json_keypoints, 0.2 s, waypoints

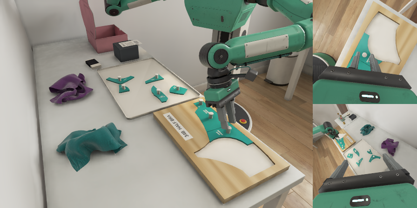R 502 -207 382, 60 49 -64, 59 -81 -7, 110. L 679 406 59, 3 36 -93, 100 -8 0, 30. Base. Camera 1219 616 501, -60 -57 -56, -67 74 -3
{"right": {"points": [430.3, -265.0, 458.5, 463.6, -154.1, 386.2, 539.9, -259.0, 377.4]}, "left": {"points": [675.7, 362.6, 171.4, 704.5, 403.6, 59.6, 654.4, 407.6, 59.4]}, "base": [0.0, 0.0, 0.000]}

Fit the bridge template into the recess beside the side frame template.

{"right": {"points": [429.9, -266.1, 458.3, 463.3, -155.2, 386.1, 539.5, -260.1, 377.2]}, "left": {"points": [669.5, 329.6, 196.4, 702.4, 367.4, 84.5, 652.9, 376.5, 84.4]}, "base": [-0.2, -0.3, 0.000]}
